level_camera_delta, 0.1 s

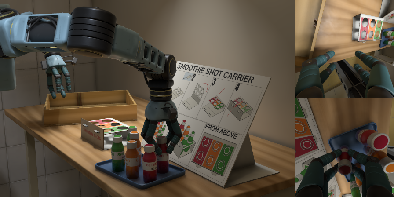R 27 397 1226, 0 100 0, -94 0 -34, 13, tips 19 -14 130, 19 14 130, -19 13 130, -19 -13 130. L -322 326 1689, 24 88 -41, 45 -47 -76, 47, tips 19 31 131, 19 -32 131, -19 -31 132, -19 31 131. Base. Camera 471, -1 21 98, 100 3 0

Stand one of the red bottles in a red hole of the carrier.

R500468500500500500488t500509497i500486494m500487494r500514493 L500500500t500500500i500500500m500499500r500500500 B500500500
